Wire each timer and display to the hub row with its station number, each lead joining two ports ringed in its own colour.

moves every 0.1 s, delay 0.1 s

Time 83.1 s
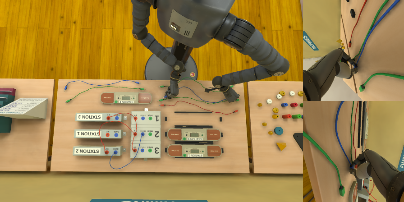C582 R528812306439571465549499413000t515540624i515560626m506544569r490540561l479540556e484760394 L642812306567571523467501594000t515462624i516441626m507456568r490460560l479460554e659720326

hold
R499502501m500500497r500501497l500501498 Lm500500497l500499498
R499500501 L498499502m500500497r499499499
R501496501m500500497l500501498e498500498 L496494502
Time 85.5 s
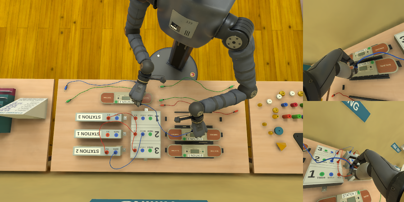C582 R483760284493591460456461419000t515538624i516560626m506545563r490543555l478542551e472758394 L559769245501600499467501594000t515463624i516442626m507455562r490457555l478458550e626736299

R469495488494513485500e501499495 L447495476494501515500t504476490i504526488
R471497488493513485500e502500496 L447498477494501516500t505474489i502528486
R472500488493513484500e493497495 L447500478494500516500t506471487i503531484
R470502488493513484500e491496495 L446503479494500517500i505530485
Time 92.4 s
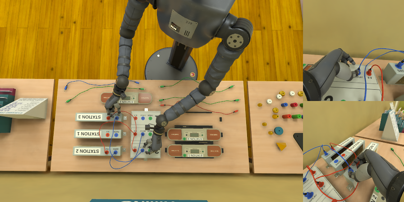C582 R447781271520571433406495467010t515529624i515566626m507544574r490540566l479539560e465755392 L494789220440572465468518593010t516470624i515435626m506456569r490460562l478461558e578750306

R510466505504496506500e487495500 L534482518503500491500t499500500m500500502r500500502
R518473506506493509500 L544493522505500487500m500500502r500500502
R523483507507490512500i500499500 L551501525505500485500m500500502e544500506
R527494508508489514500 L554505527505500485500m500500502e545497507
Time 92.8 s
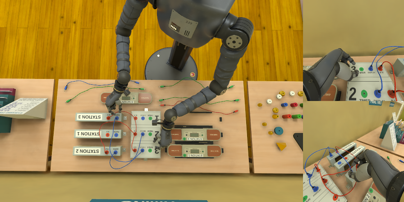C582 R452768274517578440410487458010t515529624i515565626m507544574r490540566l479539560e460753392 L511783229452582469470518594009t515470624i515435625m506456571r490460565l479461560e594751307

R529502509509488516500 L554506528506500485500m500500502r500500501e543495508
R530507509510488516500 L554506528506500485500m500500502e541493508
R530510508510488516500 L554506527506500484500e540491508
R530512508509488515500 L554506526505500484500e538489508
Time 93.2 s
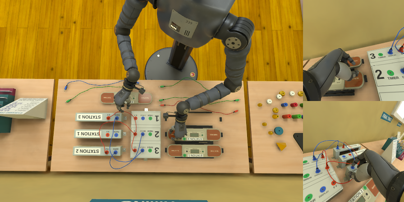C582 R465770278506588454424474440010t515529624i515564626m507544574r490540566l479539560e458752392 L535786242472593477474516595009t515470624i515435625m507456574r490460566l479461560e614749311

R530514509509488515500 L554507526505499484500e537486508
R531514510509487516500 L554507527506499484500e536484508
R531514509510487516500 L554506527506500484500e536482508
R530515509510488515500 L554507527505500484500e535480508
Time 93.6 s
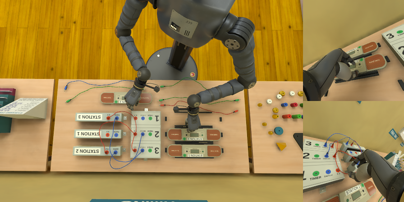C582 R478776283491594466445467423010t515529624i515564626m507544574r490540566l479539560e459753391 L560788254495599485478513597009t515470624i515435625m507456574r490460566l479461560e630743315

R530515509509488515500 L555507526505499484500e533478508
R531515510509488516500 L555507526506499484500e531476507
R530515510510488516500 L554507526506499484500e529474506
R530515509510488515500 L554507527505499484500e526473506
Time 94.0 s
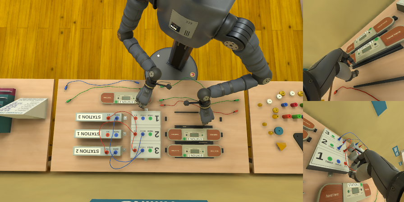C582 R490782288473594477468469411010t515529624i515564626m507544574r490540566l479539560e462754387 L585791267519598494481510598009t515470624i515435625m507456574r490460566l479461560e645733318

R530515509509488515500 L553507527505500485500e524472505
R531515510509488515500 L553508527506500485500e521472503
R531515511510488516500 L553508527506500484500e518473501
R530516510510488516500 L554507527505500484500e515474501
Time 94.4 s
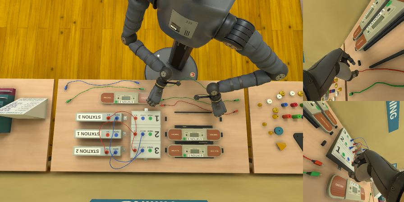C582 R503789292455588483492477403010t515529624i515564626m507544574r490540566l479539560e468755382 L609794279541591501482506598009t515470624i515435625m507456574r490460566l479461560e657721321

R530516510509488515500 L553507527505499484500e513476500
R529516510509489514500 L551508527506499485500
R527517510508489513500 L548510525505500486500
R522516508507491511500 L540511521504500488500
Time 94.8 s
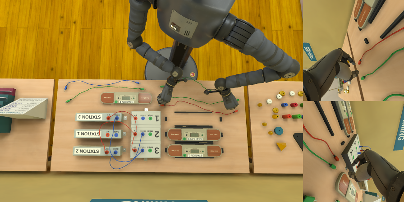C582 R516796297438577485513492401010t515529624i515564626m507544574r490540566l479539560e476755377 L633797292561579509483502599009t515470624i515435625m507456574r490460566l479461560e662710321

R516515506505494508500 L530511516503500491500
R509512503503497504500 L518510509502500494500
R503508501501498502500 L508507504
R501504500 L502503502
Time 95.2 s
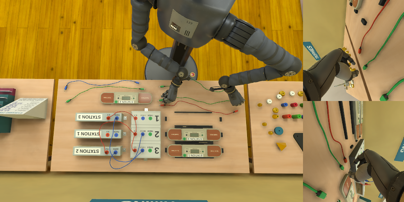C582 R521801299431571485522500402010t515529624i515564626m507544574r490540566l479539560e483756375 L645802297570571511483501599009t515470624i515435625m507456574r490460566l479461560e663709323

L500501501
R500500501
hold
hold
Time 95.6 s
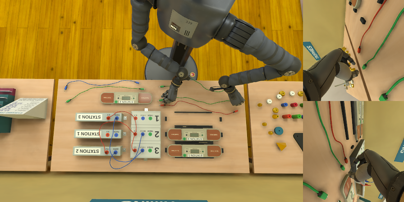C582 R522802299431571484523500403010t515529624i515564626m507544574r490540566l479539560e483756375 L645802298570571511484501599009t515470624i515435625m507456574r490460566l479461560e663709323

hold
R498505500 L501505500
R497510499 L502510500501500500500
R497515499 L502515501
R497518499500501500500 L502517501
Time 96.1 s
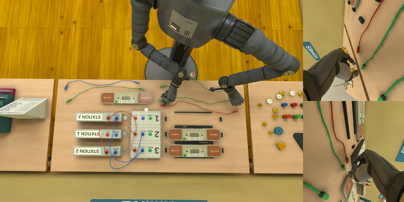C582 R521804299431571484522500403010t515529624i515564626m507544574r490540566l479539560e483756376 L646804298570571512483500599009t515470624i515435625m507456574r490460566l479461560e663710324

R498516500 L501515500
R499512500 L501511500
R499508500 L500508501
R499505500 L500505500
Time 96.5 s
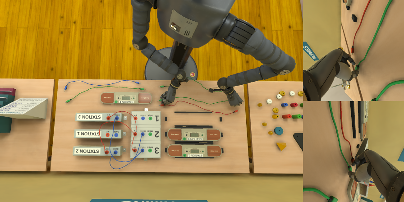C582 R520811299431571485521500402010t515529624i515564626m507544574r490540566l479539560e485756376 L647811298570571512483500599009t515470624i515435625m507456574r490460566l479461560e662715327

hold
hold
Rt501504500i501495500 Lt500497500i500504500
Rt501505500i501494500 Lt500496500i500505500
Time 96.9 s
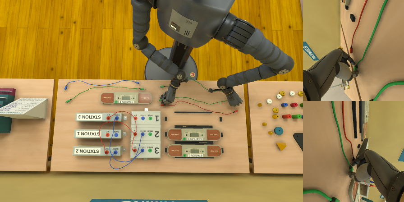C582 R520812298431571485521500402010t514529624i515564626m507544574r490540566l479539560e485756376 L647812298570571512483500599009t515470624i515436625m507456574r490460566l479461560e661716327

Ri501494500 Li501505500
Rt500505500i501492499 Lt500496500i501507499
Rt500504500i501491499 Li501507499
Rt500504500i501491499 Lt500497500i501507499
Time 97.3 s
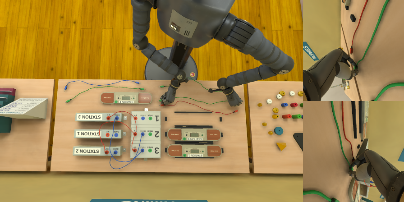C582 R520812298431571484522499402003t515534624i515561627m507544574r490540566l479539560e485756376 L647812298570571511484500599004t515466624i515438626m507456574r490460566l479461560e661716327

Rt500504498i501491497 Lt500496500i501507499
Rt502516494i504481492m500500498r500500498l500501498 Lt500496499i501507498
Rt503526488i505472486m500500497r500500497l501500497 Lt502486495i503518493m500500498r500500498l500499498
Rt504529487i506469484m500500497r500500497l501501497 Lt503476489i505527487m500500497r500500497l500500497
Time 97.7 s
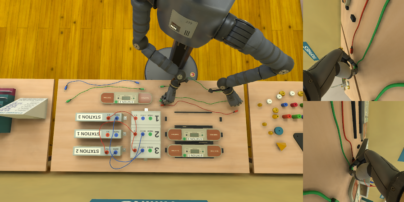C582 R520812298431571484522499402000t515536624i516558626m507544573r490540565l478539559e485756376 L647812298570571511484500599001t515464625i515440626m507456574r490460566l479461560e661716327

Rt503527488m500500497r500500497l501501497 Lt504473487i506529485m500500497l501500497
Rm500500497r500500497 Lt504473487i506529485m500500497r500500497l501500497
Rt504527488m500500497r500500497l500500498 Lm500500497r500500497
Ri506470485m500500497r500500497l500500498 Lm500500497r500500497l500500498
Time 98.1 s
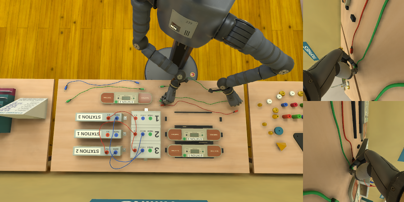C582 R520812298431571484522499402000t514538624i516558626m507544569r490540561l479540555e485756376 L647812298570571511484500599000t515462623i516442625m507456571r490460563l479461556e661716327

Lm500500497r500500497l500500498
Rt505527488m500500497r500501497l500501498
R500500501 L498498502m500500497r500499497l500499498
R502496501m500500497l500501498e498499497 L496494501
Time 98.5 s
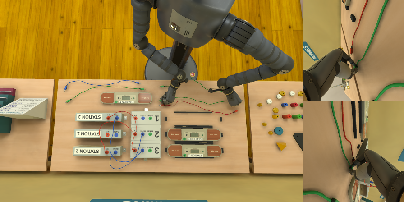C582 R520812298431571484522499402000t514538624i516558626m507544566r490540558l479540553e485756376 L647812298570571511484500599000t515462623i516442625m507456567r491460559l479461554e661716327

R504486500501500499500e496498496 L493483497500500501500t503477490i505526488m500500497l500499498
R504476498501500497500t504520492i505477490m500501498r499501499l500501499 L488473494500500503500t502485495i503519493m500500497r499499498
R502467496501501494500t503512496i503485494 L481465487499500506500t501489496i502514495m500499498l500499499
R499459493501501490500r500502499 L476460480498500510500r499499499
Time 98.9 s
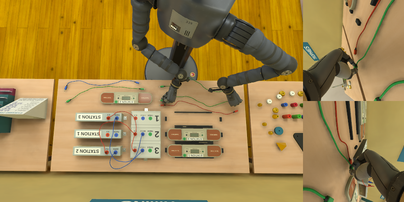C582 R522806298433572485522500402000t515537624i516558626m507544563r490541556l478542551e484756375 L643805297568572512484500599000t515463624i516442626m507456564r490459557l479459551e663712324

R493456489501502486500i503485495 L471460472498500514500t502486495i503516494r500498499
R488456486502502483500t502515495i502484494e481494495 L468462467498500516500t502483494i503518493
R486460485503503480500t502513496i502485495e481493494 L466465463497499518500t502485495i503516494
R485464484502503478500t502514495i502483494 L465469461497499519500t502487496i502514495
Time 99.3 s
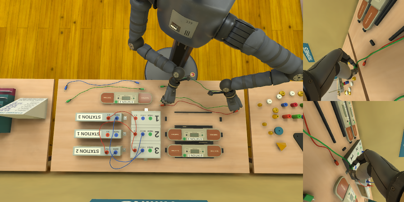C582 R520788294448585488519498402000t516536624i516558626m507545563r490543556l478542551e477754374 L630788285553585509484500599000t515464624i516442626m507455563r490457556l478459551e664695312

R485469484502503478500t502513496i503485495 L464473460497500520500
R484473484502503479500 L463476459496500521500
R484478484502502479500 L462479458496500521500t502485495i503515494
R484483485502502478500t502514495i501485494 L462483458496500521500
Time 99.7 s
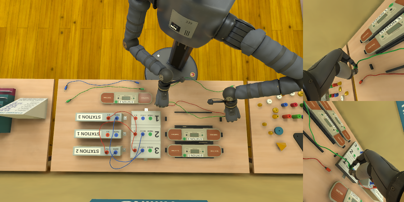C582 R514774287479597493514496401000t516536624i517557626m507545563r490543556l478542551e471752372 L613776267525597504483500599000t515464624i516442626m507455563r490457555l478459551e658676298

R485487485502503478500 L462487457496500522500t502483494i503518493
R485491485502503478500e483493498 L462491456496500522500t503480492i503521491
R485496484502503478500e473488497 L462496455496500522500t503477491i504523490e508574526
R484500484502503478500t502515494e472487499 L461501456496500522500t504474489i504526488e494575517
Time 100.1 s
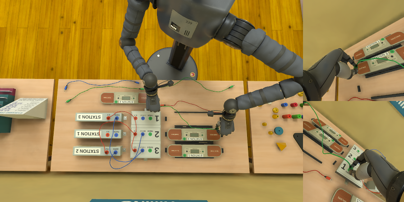C582 R509768280512599497509496400000t516536624i516557626m507545563r490543556l478542551e465750372 L595770248492600499483500599000t515464624i517443626m507455563r490457555l478459551e660684302

R484504485502502478500e482492502 L459506456495500522500t505472487i502528485e482566507
R484509485502502478500t502518493i503482492 L459511457495500522500t506472487i505528486
R484515485502503478500t502516495i503483494 L461516458496500521500
R485521486502503478500t502513496i503486495 L463522459496500521500
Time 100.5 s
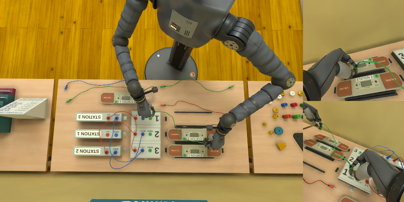C582 R503769273544590499504497400000t516536624i516557626m507545563r490543556l478542551e457746372 L576771228460591493483500599000t514463624i516443625m507455563r490457555l478459551e654713306

R488526488502502481500 L466528464496500519500
R491530490501502486500 L470532470497500515500
R495532494501502491500t502516494i502482493 L478536479498500511500
R497532497501501495500t502519493i502480492 L486537488498500507500
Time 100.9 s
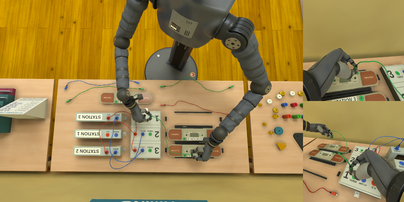C582 R498780267567574500500500400000t516536624i517558626m507545563r490543556l478542551e459747371 L561781211436576489483500599000t514463624i516443625m507455563r490457555l478459551e638730302

R499527499500500498500t503522491i503477490 L494535495
R500523501t503525489i505475488 L498529499
R501516501t503523491i505476490 L499521501t507475489i505525488
R500510501t502514495i503484494 L499513501t506483494i503517493m500500499
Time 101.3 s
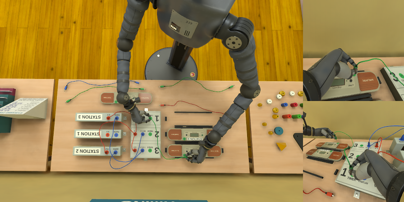C582 R498792266571571500499501400000t516537624i516557626m507545563r490543556l478542551e463748369 L557795207431571488483501599000t514463624i516443625m507455563r490457555l478459551e629735300

R500505500t502513496i503486495 L500506501t505488496i502513496
L501502501
Lt501487495
Lt500487496i502514495m500500501
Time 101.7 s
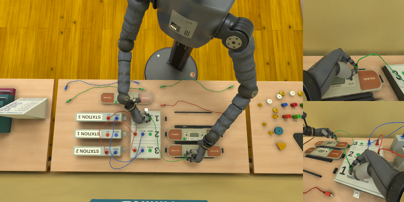C582 R498795267571571500499501400000t516536624i517557626m507545563r490543556l478542551e465748369 L557798207431571488483501599000t518463624i516442626m507455562r490457555l478459551e627736300

hold
hold
hold
hold
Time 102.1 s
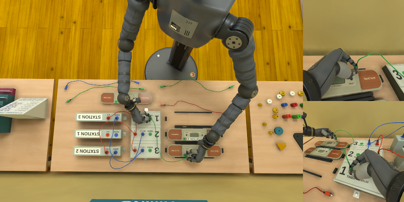C582 R498795266570571500499501400000t516536624i517557626m507545563r490543556l478542551e465748369 L557799207431571488483501599000t517463624i516442626m507455563r490457555l478459551e627736300

hold
hold
R499501501498500500500 L499501502491500500500
R499503502496500500500 L500503504484500500500
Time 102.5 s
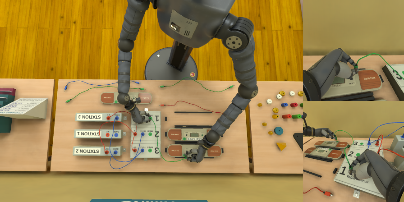C582 R498795266570571500499500400000t516536624i517557626m507545563r490543556l478542551e465748369 L557798207431571486483503599000t517463624i516442626m507455563r490457555l478459551e627736300

R499504502497500500500 L501505505489500500500t500486495i503516494
R500503500 L501504501t499487496i502514495
R500503499 L500504499
R500504499 L499505500
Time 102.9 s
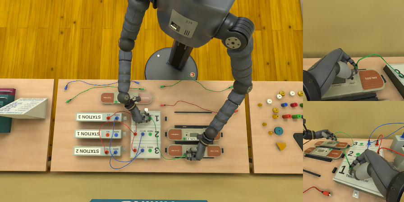C582 R498796267570571497499497400000t516536624i517557626m507545563r490543556l478542551e465749370 L557800208431569477483516597000t516464624i516442626m507455563r490457555l478459551e624743307

R500505500 L500506500
R500506500 L500506500
Lt500484494i503517493
Rt502515495i501484494 L500504500t500481492i504520491
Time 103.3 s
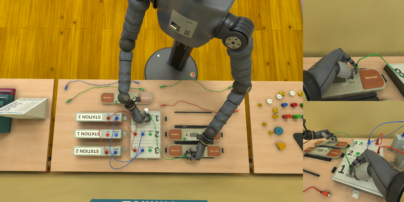C582 R498798267571571497499496400000t517536624i517557626m507545563r490543556l478542551e466749369 L557802208431569477483516597000t517463624i516442626m507455563r490457555l478459551e623743306

Rt502518493i502481492 Lt500479491i504522490
Rt502521492i503479491 Lt501476489i504525488
Rt502524490i504476489 Lt501474488i503528486
Rt503526488i505474487 Lt501473487i504529485
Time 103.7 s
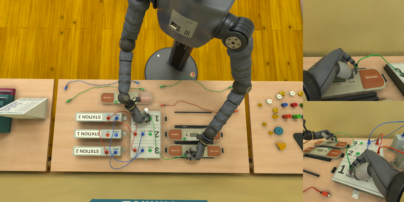C582 R498798267571571497499496400000t517536624i516557626m507545563r490543556l478542551e466749369 L557802208431569477483516597000t517463624i517442626m507455563r490457555l478459551e623743306

Rt503529487i506471486
hold
Rt502528487
hold
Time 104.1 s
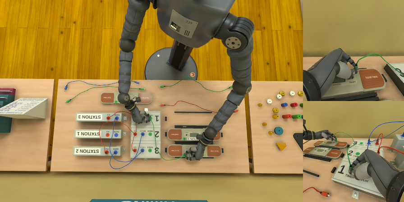C582 R498798266571571497499496400000t517537624i516557626m507545563r490543556l478542551e466749369 L557802208431569477483516597000t516463623i516443626m507455563r490457555l478459551e623743306

R500504502499500500500 L500503500499500499500
R501506502497500500500 L500506501498500499500
R501508503497500501500 L500508501498499499500
R501510503497500501500 L500509501498499499500
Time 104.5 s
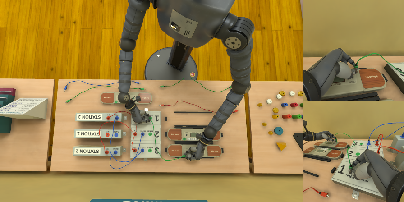C582 R498799267571571494499493400000t517538624i516558626m507545563r490543556l478542551e467750370 L557803208431568475483518597000t517463623i516443626m507455563r490457555l478459551e622744307

R501510503497500500500 L500510502497500499500
R501511503498500500500 L500512502497500499500
R501513503498499501500t500526488i506470485 L499514502498500499500
R501514503498499501500 L499515502498500498500t499474488
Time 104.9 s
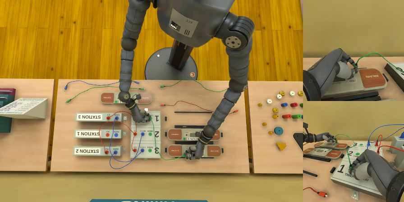C582 R498800267571570490498487401000t518538624i516558626m507545563r490543556l478542551e468751371 L557804208431567471483524596000t518462623i516442626m507455563r490457555l478459551e620746309

R501514503 L499515502
R501511503501500500500 Lt498476489
hold
hold
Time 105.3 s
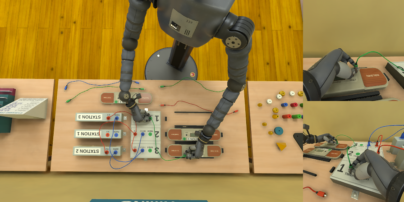C582 R498801267571570488498484401000t519539623i516558626m507545563r490543556l478542551e469751372 L557805208432566469483526595000t518461623i516441626m507455563r490457555l478459551e618747310

R500509502t499518493i504477491 L500510502t498483494i504523491
R500508502t499505498i501493498 L500508502t499495498i501507498
R500505503t500499500i500501500 L499505501t500501500i499500500
R501503503t500498500i500502500 L498502501t499503500i498499499
R501500501t500496500i500502499 L499500501t499504500i499498499
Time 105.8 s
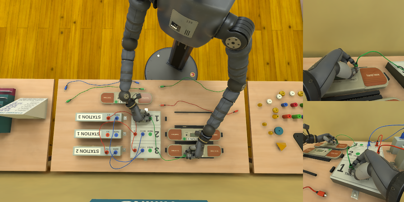C582 R498801268571570488499485401000t519538623i516561627m507545563r490543556l478542551e469751372 L557805209432567470483526595000t519461623i516439627m507455563r490457555l478459551e618748311

R500497501t500495500i500503499m500500501 L500497501t499505500i499497499m500500501r500500501
R499496501t498494501i499504499m500500502r500499502l500499501 L502494501t498505501m500499503r500501502l501502503
R498496501t497495501i499502499m500499507r500498506l501498505 L504492502t498505501m500501506r500502506l500502505
R495494501m500499504r500498505l500498504 L506485503t498504501i500501500m500503506r500501504l500501504
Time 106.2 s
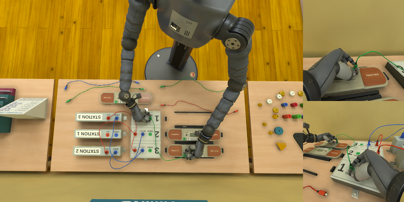C582 R498801268570570489499486401007t518533624i515565626m507545563r490543556l478542551e469752373 L557804209433568470483525595006t518466623i515435626m507455564r490457557l478459552e619748311

R493489501t498498500i500499500m499499507r500497504l501498505 L508478503i500501500m499501506r500502506l500500502
R493480501t499499500m499500505r500498503l500499504 L509470507500500499500m499500505r500501505l501500502
R494472502499500501500m500500505r500499503l501500504 L511465512501499496500
R498467506499500503500i500499500m500500502l500500502 L515468521504498493500t499501501m500500502r500500502l500500502e523496521
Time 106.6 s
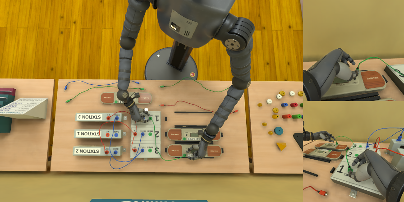C582 R495795268570570489499486401010t516530624i515565625m506543571r491539562l479539557e466751375 L561795211433568470483525595009t516470624i515435626m506456572r490460564l478460556e626746316

R503465509500500506500i500499500m500500502r500500502 L520476529505497490500m500500502l500500502e524495525
R508470514501500511500r500501501 L525488537506496486500t499500500m500500501r500500501
R512479518501500515500r500501501 L529498544508496483500
R514490522501500518500 L530504547509495482500l500500501
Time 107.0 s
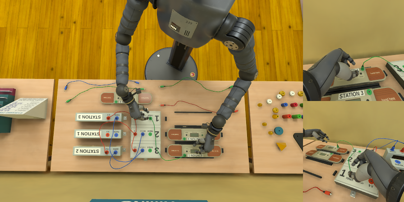C582 R496781272562577489500486401010t515530624i515565626m506543574r491539565l478539559e459751381 L570785223446580473482521596010t515471625i515435626m506457574r490460566l479461559e635745327

R516497525501500520500r500500501 L531506547509495482500
R517503525501500521500 L531507548509495482500e517490528
R516507525501500521500 L531508548509495482500e516489526
R516509525501500521500 L531508547509495481500e513489525
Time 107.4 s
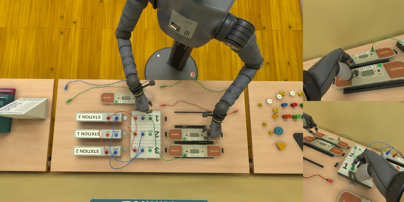C582 R502780283537592490504487401010t515530624i515565626m506543574r491540566l478539559e460753387 L584787245472594481479513597009t515470624i515435626m506457574r490460566l478461559e643742341

R517511525500500522500 L531509547509495481500e510490525
R517512525500500522500 L530509547509495481500e508490524
R516512525501501521500 L530509548509495482500e507490523
R516512524501501521500 L531510548509495482500e506490523
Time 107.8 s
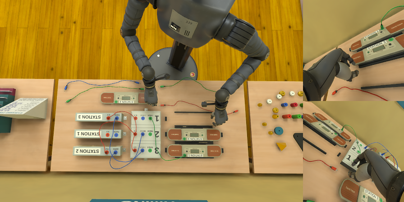C582 R508785294506599490507490401010t515530624i515565626m506543574r491540566l478539559e467756393 L599790266501600492474508596009t515470624i515435626m506457574r490460566l478461559e648737353

R517513524501500522500 L531510547509495481500e505491522
R517513525501500522500 L531510547510495481500e503491521
R516513525501500522500 L531510547510495481500e502491520
R516513525501500522500 L531510547509495481500e502491520
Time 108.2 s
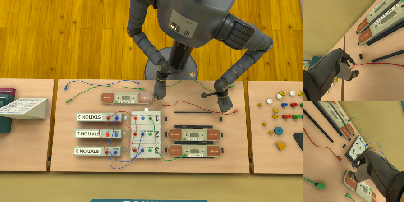C582 R514790305473596492509494401010t515530624i515564626m506543574r491540566l478539559e477759397 L614793287528596506468503595009t515470624i515435626m506457574r490460566l478461559e650732363

R516514525501501521500 L531510547509495482500e501492519
R516515524500501520500 L530511546509495482500e499493518
R514515522500500519500 L528511542508495483500e498495515
R511515517501500515500 L523512534506496486500e497498512
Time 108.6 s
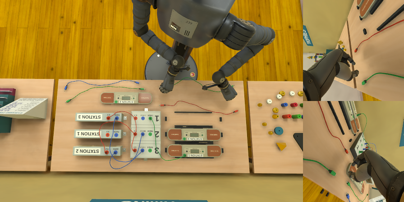C582 R520796316444583492509497400010t515530624i515564626m506543574r491540566l478539559e486760400 L629797308552583521462500592009t515470624i515435626m506457574r490460566l478461559e651728372

R508514512501500511500 L517512525505497490500e497500508
R505511507500500506500 L510510515503498494500
R502508504500500503500 L504508507502499497500
R500504501 L501505503
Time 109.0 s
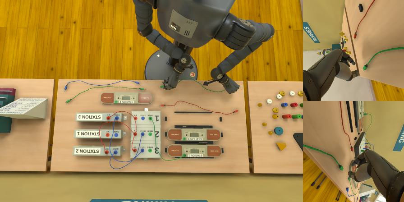C582 R523801322430572493510499400010t515530624i515564626m506543574r491540566l478539559e491761400 L637801320563572530457500590009t515470624i515435626m506457574r490460566l478461559e650727376

hold
hold
R500500500
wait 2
R499505500 L500504500
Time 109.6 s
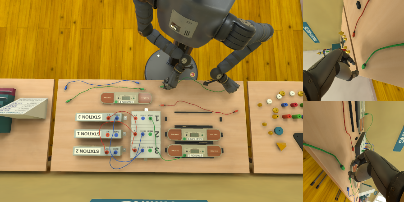C582 R523802322430571493510500400010t515530624i515564626m506543574r491540566l478539559e492761400 L638803321564571531457500590009t515470624i515435626m506457574r490460566l478461559e649728376

R498510500501499499500 L501509500
R497515500501498499500 L502514500
R497518500500498499500 L502516500499500500500
R498516500 L501514500
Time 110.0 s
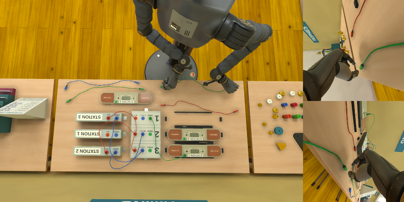C582 R523806322431572492511500401010t515530624i515564626m506543574r491540566l478539559e491761401 L638806321564571531457500590009t515470624i515435626m506457574r490460566l478461559e648729375

R499512500 L500511500
R500508500 L500508500
R500504500 L500505500
R500502500
